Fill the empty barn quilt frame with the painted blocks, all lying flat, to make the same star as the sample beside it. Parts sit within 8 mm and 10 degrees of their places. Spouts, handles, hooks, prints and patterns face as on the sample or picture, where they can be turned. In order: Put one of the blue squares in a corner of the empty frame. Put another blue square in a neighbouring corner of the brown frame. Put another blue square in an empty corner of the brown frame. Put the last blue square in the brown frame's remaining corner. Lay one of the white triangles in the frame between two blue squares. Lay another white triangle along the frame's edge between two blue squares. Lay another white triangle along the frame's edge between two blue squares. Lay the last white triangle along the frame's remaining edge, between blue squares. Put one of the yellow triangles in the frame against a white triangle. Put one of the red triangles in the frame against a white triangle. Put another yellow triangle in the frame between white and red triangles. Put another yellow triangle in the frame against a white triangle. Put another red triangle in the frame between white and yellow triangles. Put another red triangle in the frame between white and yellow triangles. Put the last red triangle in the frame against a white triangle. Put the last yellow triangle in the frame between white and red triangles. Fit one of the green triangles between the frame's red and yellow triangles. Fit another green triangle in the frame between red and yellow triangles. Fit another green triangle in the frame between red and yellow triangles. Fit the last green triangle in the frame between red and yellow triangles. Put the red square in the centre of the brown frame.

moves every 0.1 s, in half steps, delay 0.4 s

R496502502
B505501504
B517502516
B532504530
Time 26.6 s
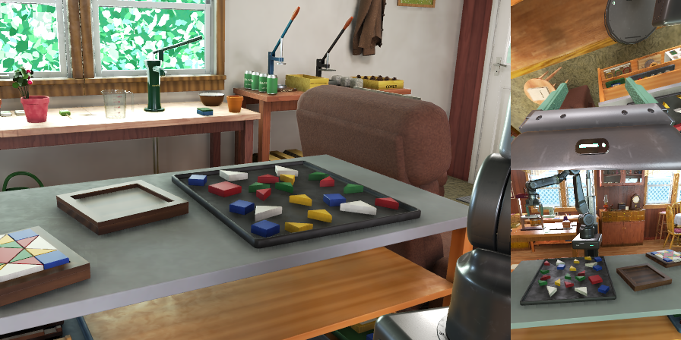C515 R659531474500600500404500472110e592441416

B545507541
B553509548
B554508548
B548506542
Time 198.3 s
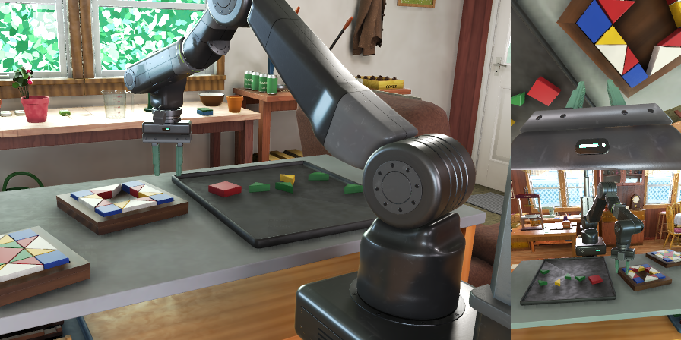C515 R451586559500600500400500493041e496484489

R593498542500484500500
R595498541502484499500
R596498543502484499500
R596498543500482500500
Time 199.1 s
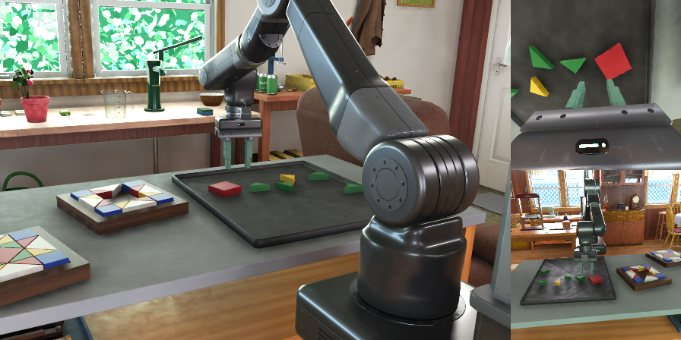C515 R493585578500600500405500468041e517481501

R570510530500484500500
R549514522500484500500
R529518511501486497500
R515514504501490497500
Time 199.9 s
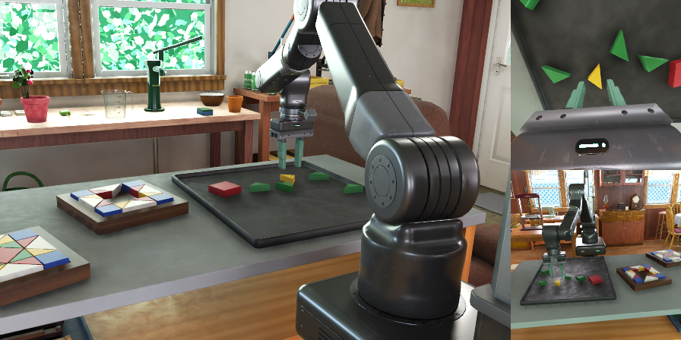C515 R525589594500600500416500445041e532487512

hold
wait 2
R497498497
R496498495
hold
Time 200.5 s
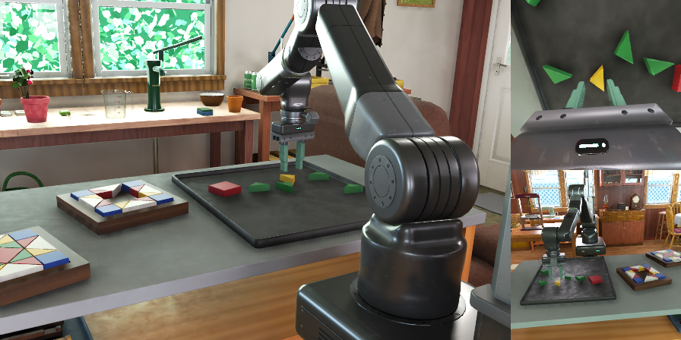C515 R526590594500600500417500444041e533488513

hold
hold
R501510497
R501522497
R499524498
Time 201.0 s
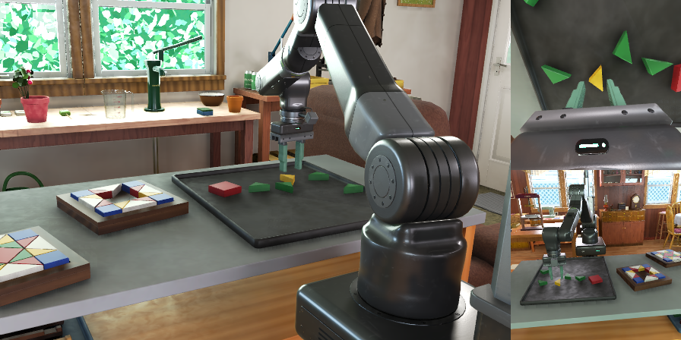C515 R525590594500600500417500444041e532487512

R499518498
R499510498
R501502497
hold
R501498497501500502483
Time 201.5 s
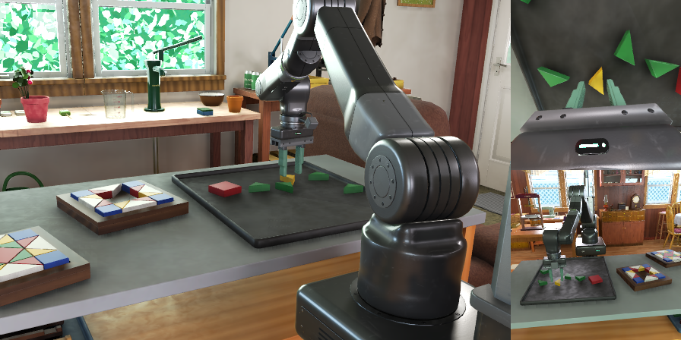C515 R525594594500600500417500444041e532489514

R499498498
hold
hold
hold
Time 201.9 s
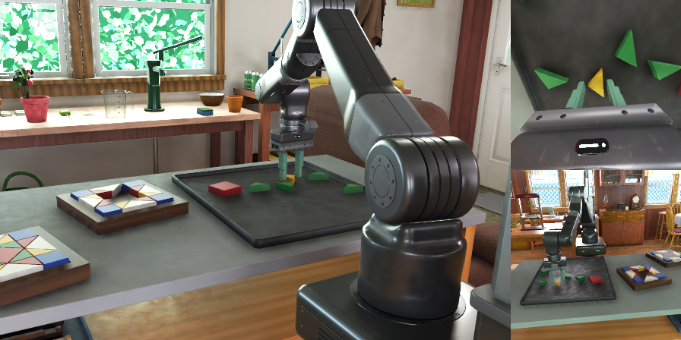C515 R526596594500600500417500444041e532490514

hold
R501486497500500500495
R499472498
R494458496500504500500
R484450489500508500500
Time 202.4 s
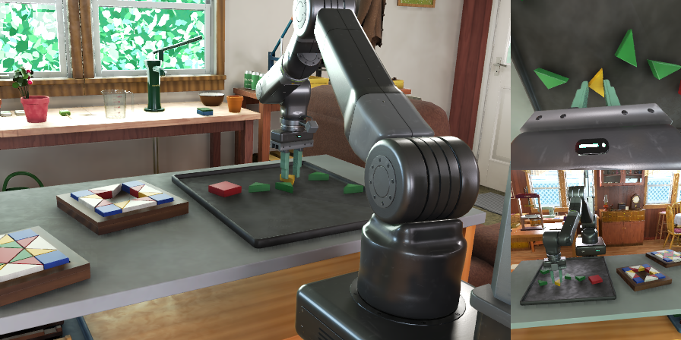C515 R525596594500600500417500444028e532490514

R461452480500512500500
R436460469499514498500
R417476460499514498500
R408490455500514500500
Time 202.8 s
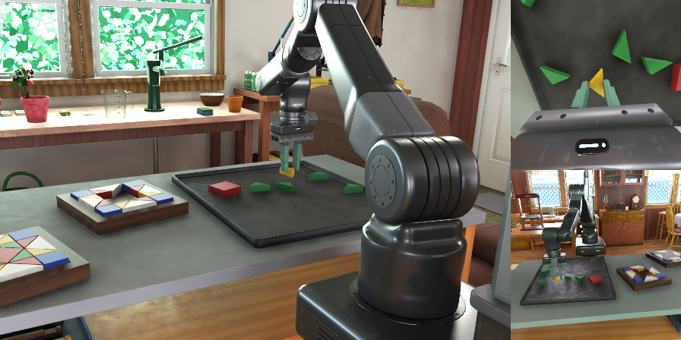C515 R525589593500600500416500445028e532487512

R406496456501516502500
R406498456500516500500
R406498456500514500500
R405498454500514500500
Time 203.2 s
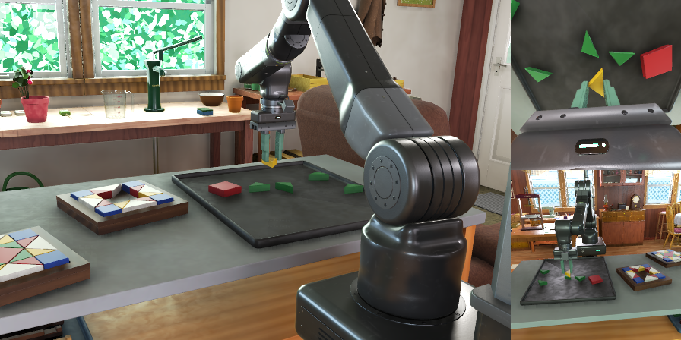C515 R510582587500600500411500454028e526482506

R406498456501516502500
R406500456499516503500
R406500456498516501500
R406498456500514500500
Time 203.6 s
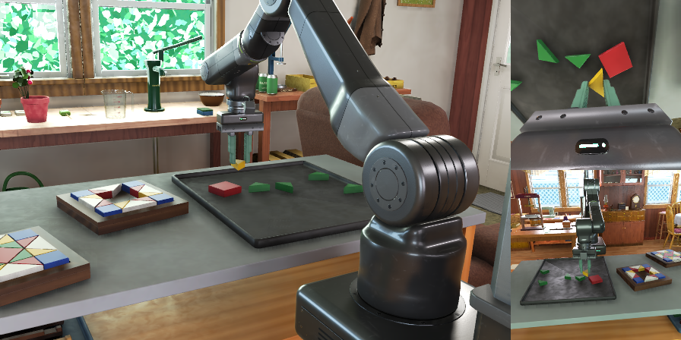C515 R489582577501600500406501465028e516480500

R408498455500514500500
R408498455501516502500
R408498455501516502500
R407498458500514500500
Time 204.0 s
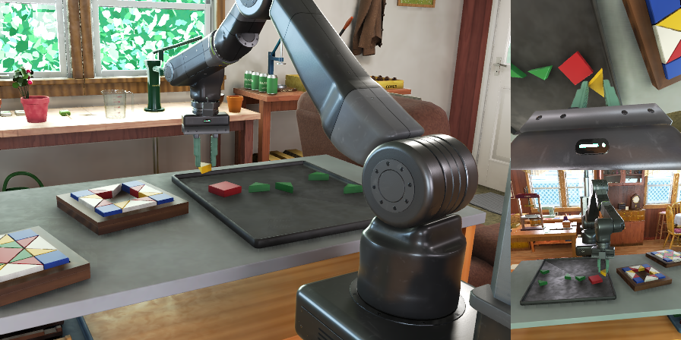C515 R468582568500600500403500477028e506481494

R407500458500514500500
R411502456500516500500
R422504462501516502500
R440510472499514503500
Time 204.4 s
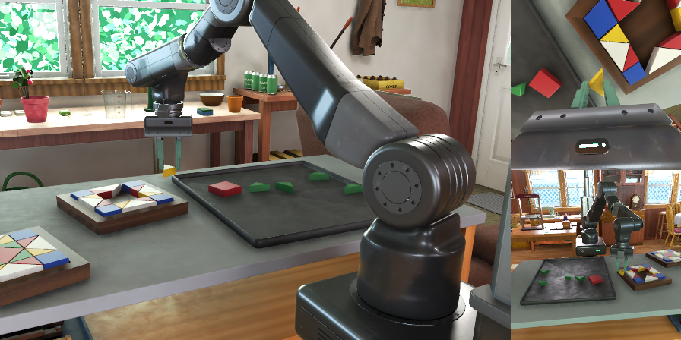C515 R447582558500600500401500489028e496484489

R461514482499512503500
R480514489500510500500
R493508494500506500500
hold
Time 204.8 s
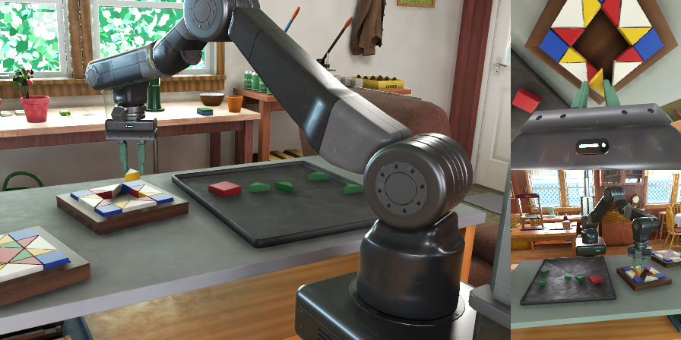C515 R428583549500600500400500500028e486491484

hold
hold
R502498499
hold
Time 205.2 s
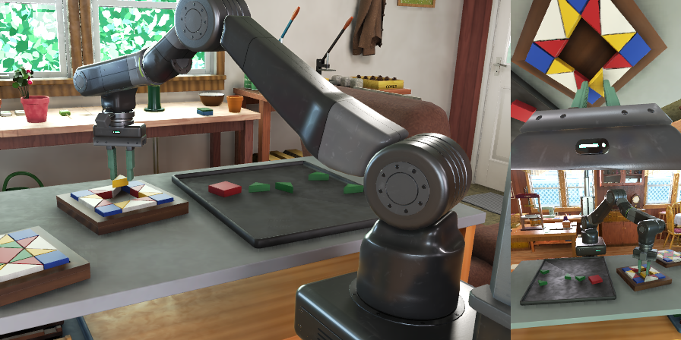C515 R423586547500600500400500507028e482495483

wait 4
R506498499
hold
R504498500
hold
hold
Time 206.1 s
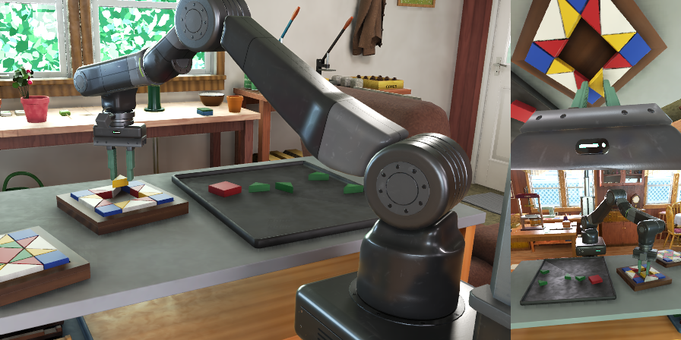C515 R423586547500600500400500506028e482495483

R503502501
R503508501
R503514501
R503516501
R502512504
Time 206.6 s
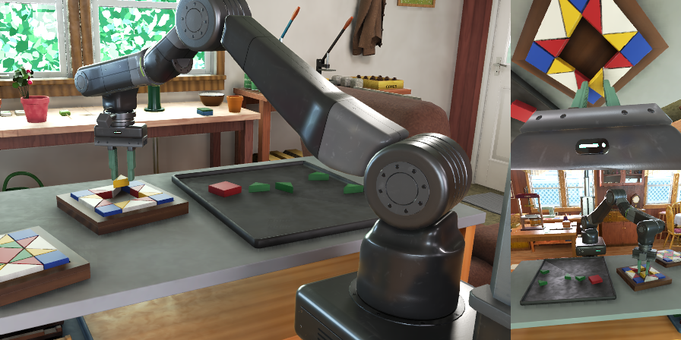C515 R424586548500600500400500506028e482495483

R501508506
R501504506
R502502504
hold
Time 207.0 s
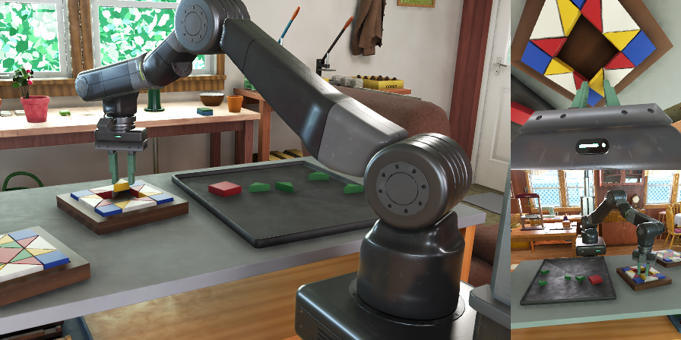C515 R424589548500600500400500506028e482497484

R502498499
hold
hold
hold
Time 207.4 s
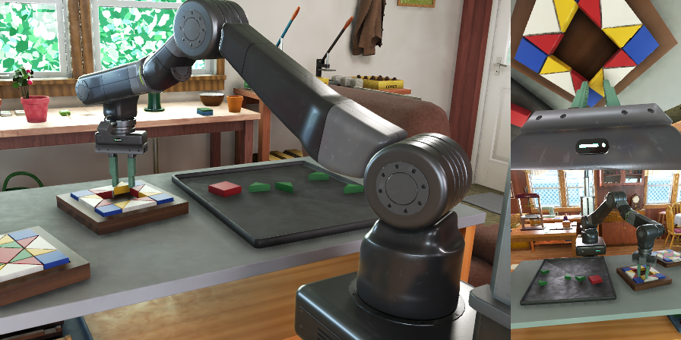C515 R424591549500600500400500507028e481499485

R502498499500502500510
R502498499500502500505
hold
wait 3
R504492498
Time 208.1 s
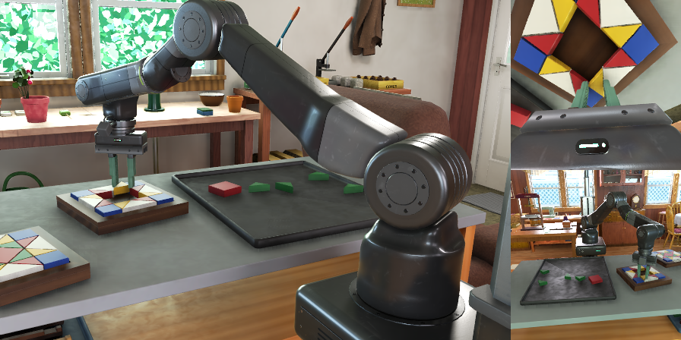C515 R423591549500600500400500507028e481499485

R504480500
R517474503501504502500
R537476510501512502500
R560482517500522500508
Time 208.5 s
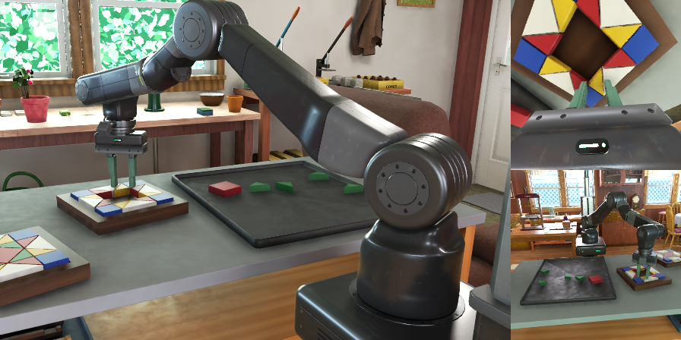C515 R423591549500600500400500507033e481499485

R578488523500532500500
R590494526500536500500
R597496527500536500500
R602498529500536500500
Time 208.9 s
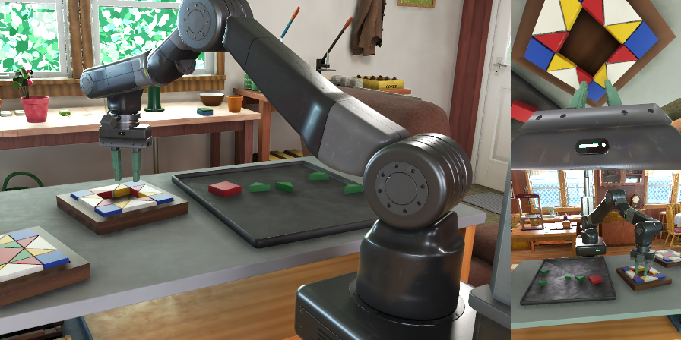C515 R427587550500600500401500512033e484495485

R602498529500536500500
R602498529499536498500
R602498529499534498500
R602498529500534500500
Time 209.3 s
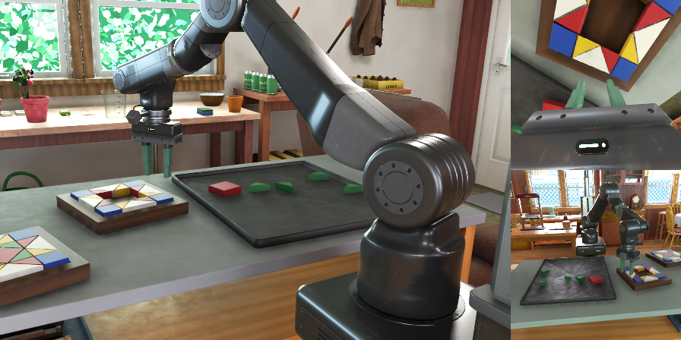C515 R446586556500600500407500537041e494486488

R602498529500536500500
R600498528502536499500
R600500528502536499500
R592506525500536500500
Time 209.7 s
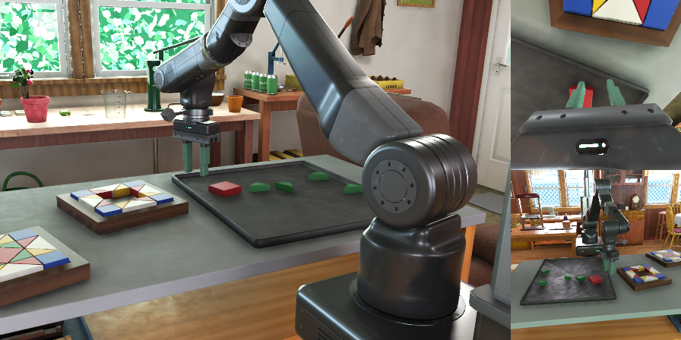C515 R468586563500600500420500560041e505480492

R578510523500536500500
R555514515499532498500
R532518508499528498500
R514516502502520499500
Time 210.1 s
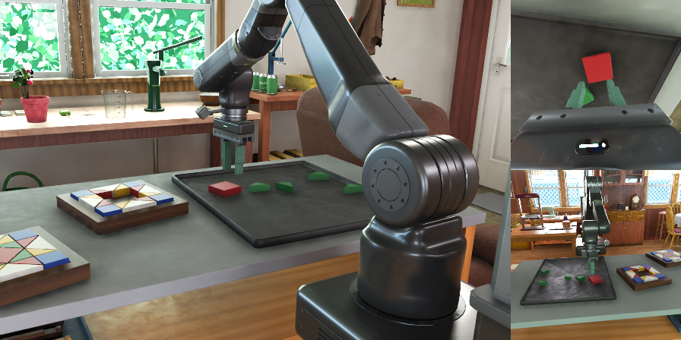C515 R490586570500600500440500580041e516476496

R506508499502510499500
hold
hold
hold
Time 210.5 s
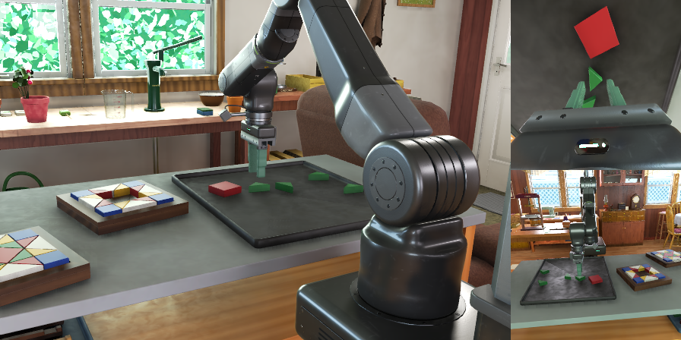C515 R503589574500600500462500592041e521477500

hold
hold
R499498498
R497500497
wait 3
R501510497
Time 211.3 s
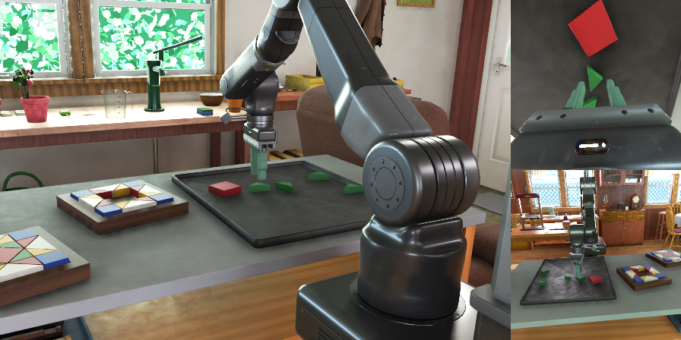C515 R503590574500600500466500594041e521478500

R501522497
R499524498
R500518500
hold
R501502497
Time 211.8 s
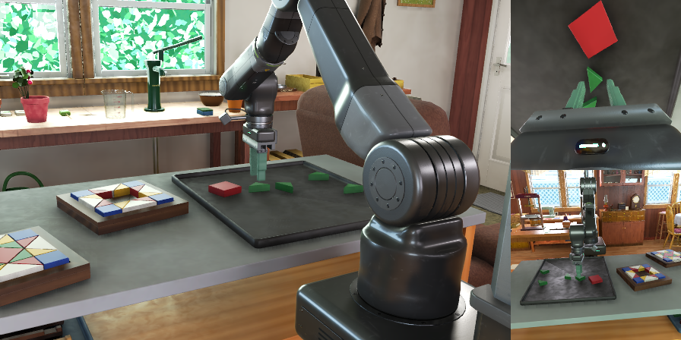C515 R503591574500600500466500594041e521478501

R501498497500500500483
hold
hold
hold
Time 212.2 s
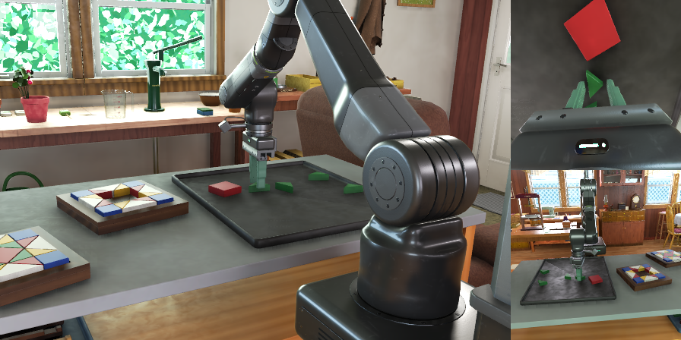C515 R503596574500600500466500594041e520480502

hold
hold
hold
R501500497500500500495
hold
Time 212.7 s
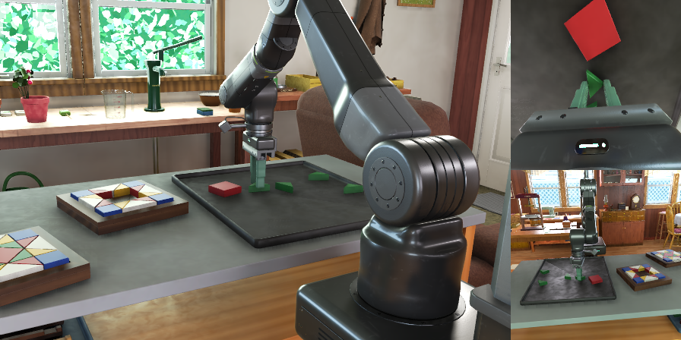C515 R503596574500600500466500594028e520480502

hold
R499488498
R499474498
R494458496501494502500
R485448491500486504500
R463448481500478504500
R439458470502472504500
R420474463502470504500
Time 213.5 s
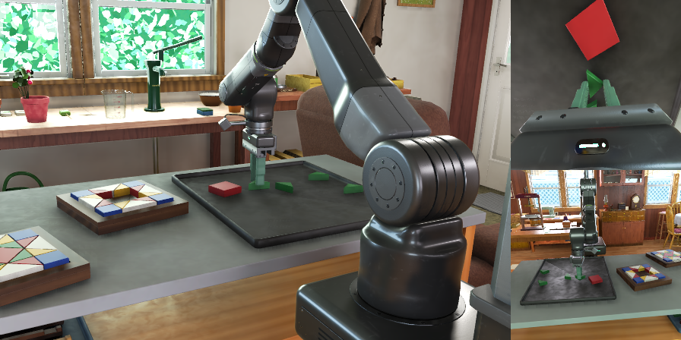C515 R503593574500600500466500594027e520479501

R412488460501470506500
R412496458501472506500
R413498457502472505500
R412498460503472507500
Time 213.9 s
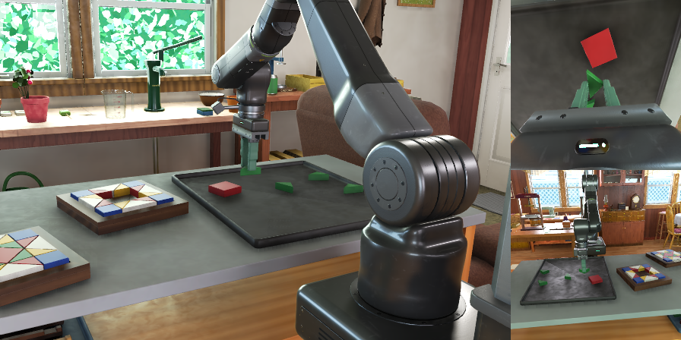C515 R495583570497600500452498587027e519474495

R412498460503472507500
R414500459502470505500
R414498459502470505500
R412498460502472505500
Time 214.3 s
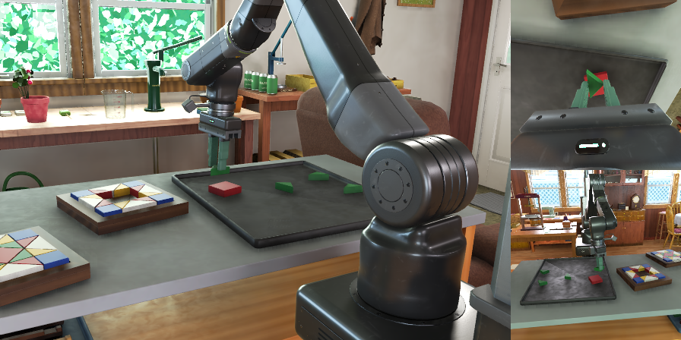C515 R475582561494600501433495575027e511473489

R412498460505472507500
R414498459505472507500
R414498459505472507500
R414500459504472505500
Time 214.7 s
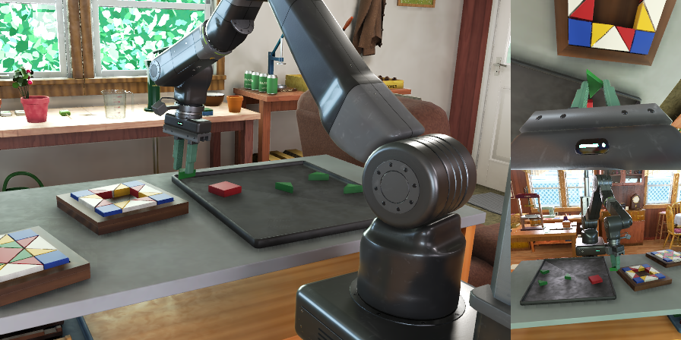C515 R456582552489599501419491558027e503474484

R415502461504472505500
R426504465505472507500
R439508470505472507500
R461512480505476507500
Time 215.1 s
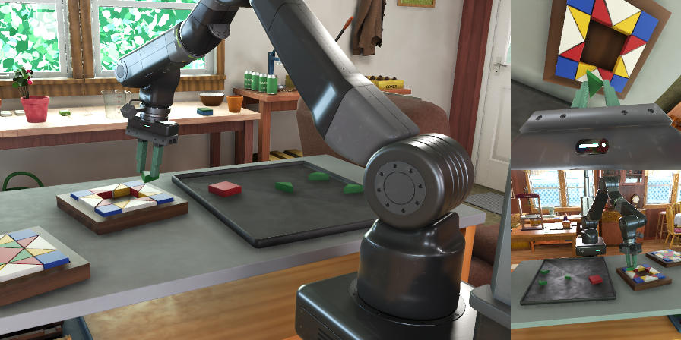C515 R436582544485599501409486538027e495477479

R478514490504480505500
R494510496503488503500
hold
R504498498500498500500
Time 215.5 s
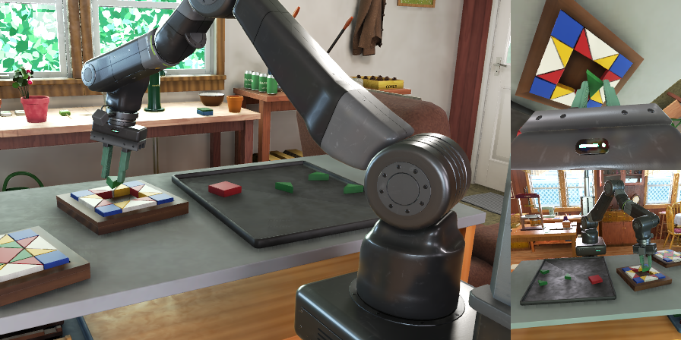C515 R419583536481598501403482517027e487482475

hold
hold
hold
hold
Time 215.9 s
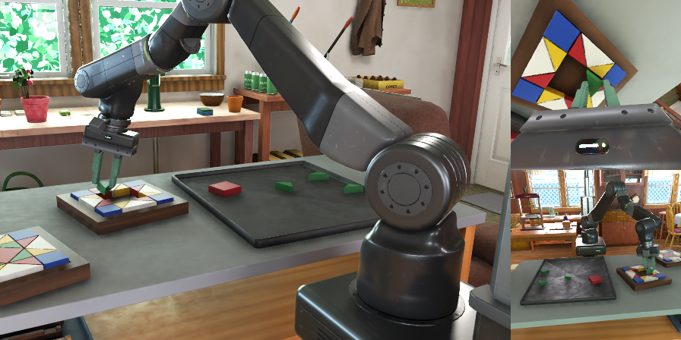C515 R416586535479598502403479507027e486484475

hold
R504496500
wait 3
R502504499
R502508499
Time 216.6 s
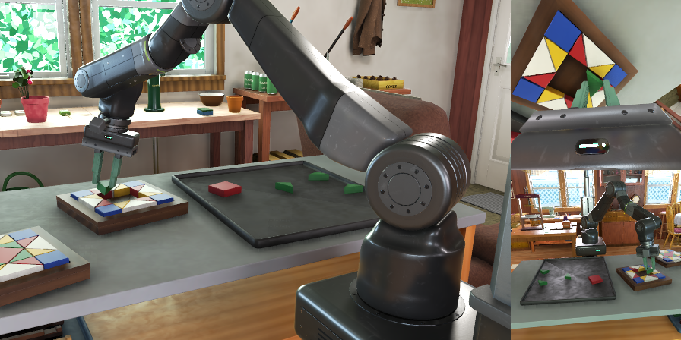C515 R416586535479598501402479507027e486484475

R504514498
R504516498
R500518500
R496516502
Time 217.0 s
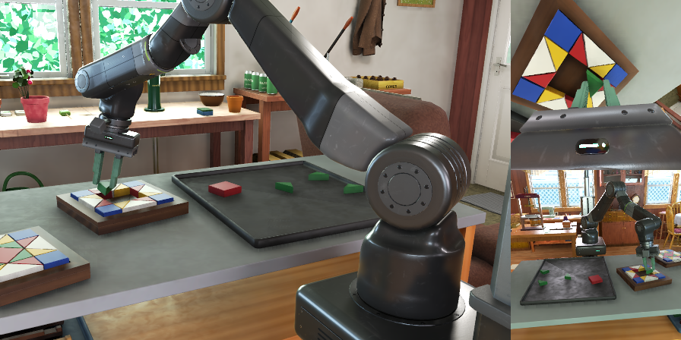C515 R416586535479598501402479507027e485484475

R496512500
R499506498
R502500499
hold
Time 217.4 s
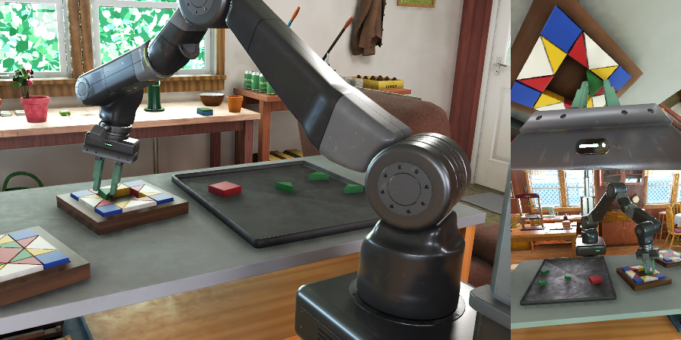C515 R416590535479598501402479507027e484486476

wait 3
R502498499500500500510
R502498499500500500505
hold
hold
R502492499
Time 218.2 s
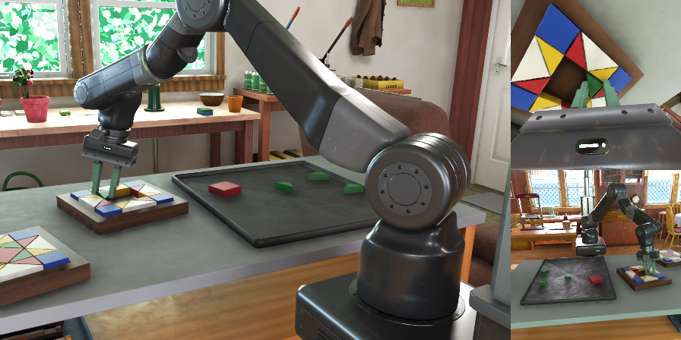C515 R415592535479598501402479507028e483487476

R504480500
R515472504500498500500
R535472511502492499500
R556480519503486497508
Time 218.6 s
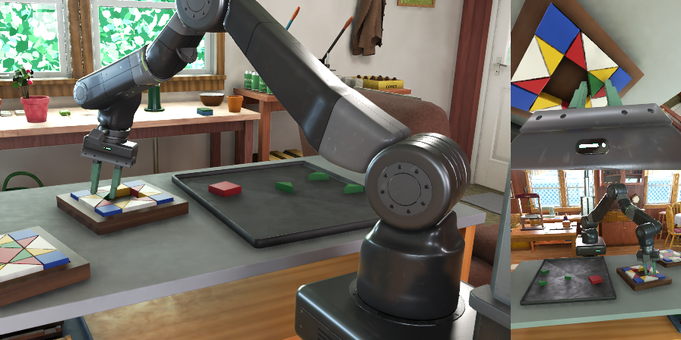C515 R415592535480598501402479507033e483487476

R576484528503482497500
R588492531502480495500
R594496535504480494500
R596498534504480494500
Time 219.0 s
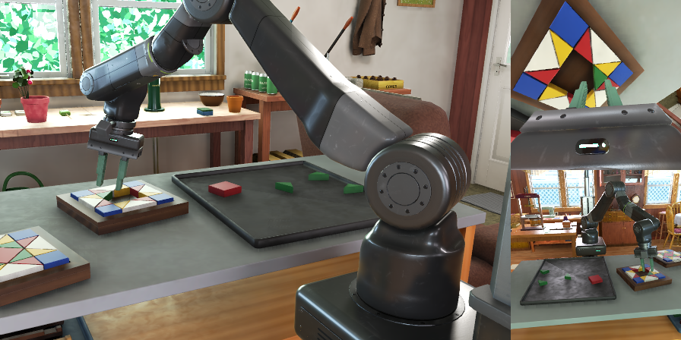C515 R420587537480598502402480502033e486484476

R596498534502480495500
R596498534502478495500
R597498536504478494500
R596498534504480494500
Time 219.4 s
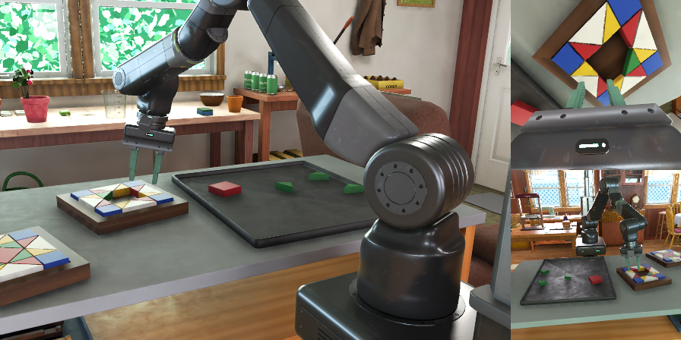C515 R439586544484599501402484487041e495478480

R596498534502480495500
R596498534502480495500
R596500534502480495500
R596500534502478495500
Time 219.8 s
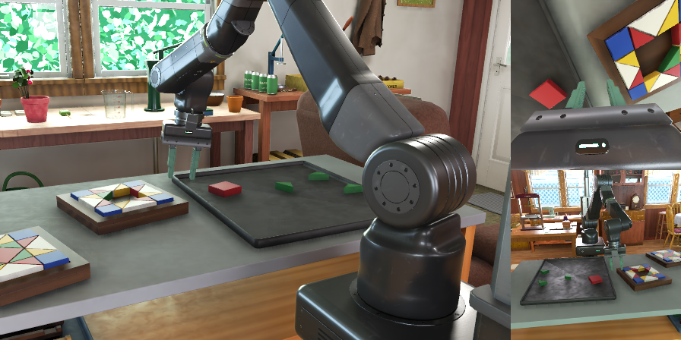C515 R460586552487599501405488471041e504474485

R594498535502478495500
R594498535502480495500
R596498534502480495500
R595500532502480495500
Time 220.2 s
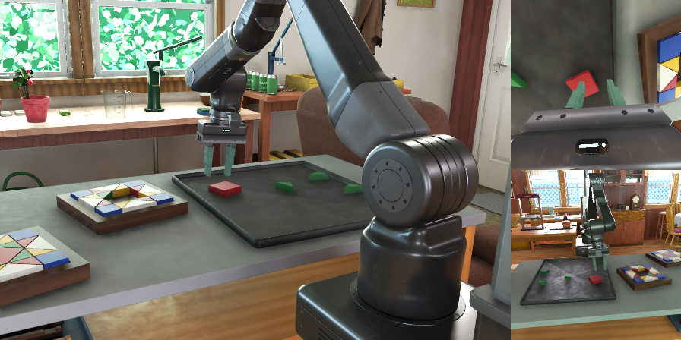C515 R481586560491600501411492456041e513472489

R593500533499478494500
R586504532499478494500
R575512526502480495500
R556516517502482495500
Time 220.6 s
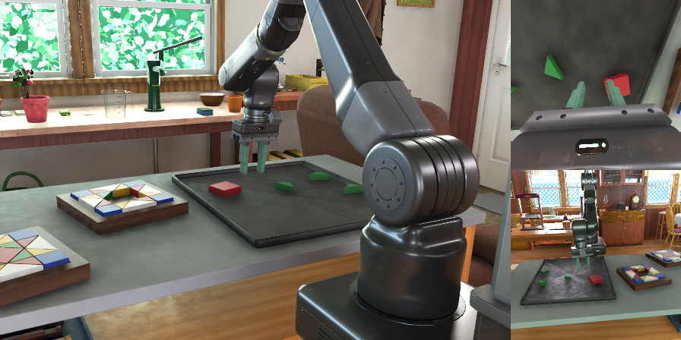C515 R502585568494600501419495442041e522472495

R533518510500484496500
R512514503500488496500
R504508500501494497500
R501502497500498500500
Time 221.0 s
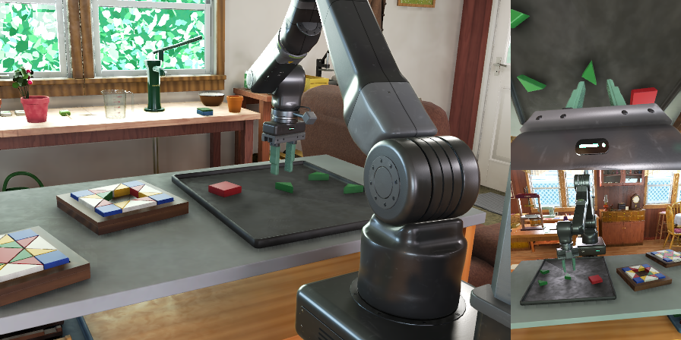C515 R520588575498600500429499430041e530473500

hold
R499498498
hold
hold
